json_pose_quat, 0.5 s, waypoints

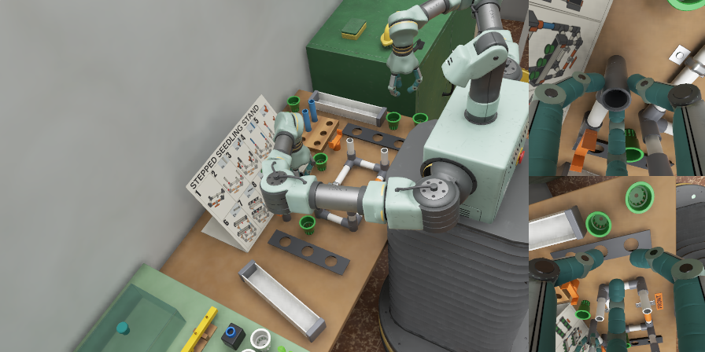R 336 -318 200, 0 0 -100, -71 70 0, 32, tips 0 -24 146, 21 12 146, -21 12 146. L 529 54 76, 0 0 -100, -55 -84 0, 26, tips 0 21 148, 20 -11 147, -17 -10 148. Base. Camera -142 870 1329, 47 -46 -75, -83 -52 -20
{"right": {"position": [0.336, -0.318, 0.200], "rotation": [0.002, -0.384, 0.923, 0.002], "gripper": 0.032, "thumb": [0.000, -0.024, 0.146], "index": [0.021, 0.012, 0.146], "middle": [-0.021, 0.012, 0.146]}, "left": {"position": [0.529, 0.054, 0.076], "rotation": [0.001, -0.959, 0.284, -0.002], "gripper": 0.026, "thumb": [0.000, 0.021, 0.148], "index": [0.020, -0.011, 0.147], "middle": [-0.017, -0.010, 0.148]}, "base": [0.000, 0.000, 0.000]}

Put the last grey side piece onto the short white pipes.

{"right": {"thumb": [0.000, -0.023, 0.146], "index": [0.020, 0.012, 0.146]}, "left": {"position": [0.529, 0.053, 0.084], "gripper": 0.008, "thumb": [0.000, -0.005, 0.133], "index": [-0.012, 0.007, 0.124], "middle": [0.016, 0.009, 0.123]}}
